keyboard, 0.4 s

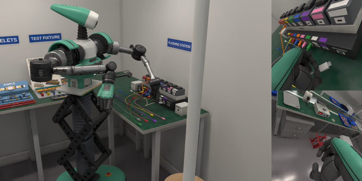R -128 512 1183, 0 100 0, -11 0 -99, 8, tips 18 30 107, 18 64 108, 6 44 74, -10 40 66, -21 39 60. L 158 711 1792, 4 100 1, -7 2 -100, 0, tips 18 -38 106, 19 -52 108, 7 -43 71, -10 -40 63, -21 -39 57. Base. Camera 763, 0 32 95, 100 0 0

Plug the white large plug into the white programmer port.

R> x1 L> a24 r1 w24 k1 q16 l1
